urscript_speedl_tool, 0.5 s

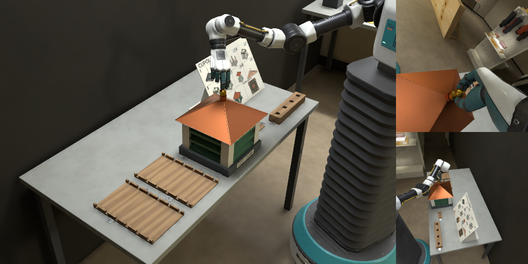R 108 891 1569, 0 100 0, 13 0 -99, 19, tips 14 28 125, 24 62 126, 6 63 126, -10 40 66, -22 39 60. Base. Camera 1222, 0 58 81, 100 -1 0

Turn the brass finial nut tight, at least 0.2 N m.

speedl(in_tool([0.002, -0.001, 0.000, 0.00, 0.01, 1.36]), a=5)
rq_move(249)
set_thumb([0.003, 0.025, -0.009])
set_index([-0.003, -0.014, -0.004])
set_middle([-0.001, -0.013, -0.007])
set_ring([0.000, 0.000, -0.009])
set_little([0.003, 0.000, -0.010])
set_base([0.000, 0.000, 0.000])
